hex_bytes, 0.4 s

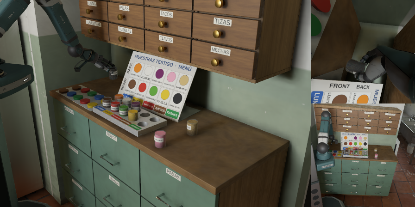R -236 509 1710, 79 61 -1, 2 -1 100, 38, tips 15 22 124, 22 74 125, 4 75 125. Base. Camera 1500, 0 38 92, 100 0 0

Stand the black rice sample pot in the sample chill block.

67B3A998A99B802948C3C800800800800800800800800800800800800
